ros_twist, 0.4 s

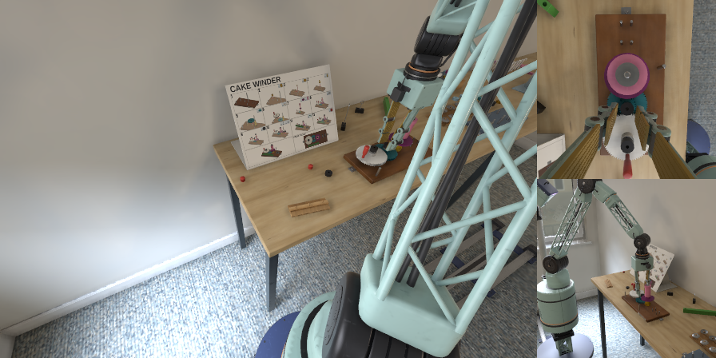R 454 -529 88, 0 0 -100, -99 16 0, 37. Base. Camera 51 173 608, 61 -31 -73, -46 -89 0

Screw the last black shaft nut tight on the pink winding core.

twist: {linear: {x: 0.008, y: 0.100, z: 0.112}, angular: {x: 0.00, y: 0.00, z: 0.17}}
gripper: {position: 0.047}
cmd_vel: {linear: {x: 0.000, y: 0.000}, angular: {z: 0.000}}
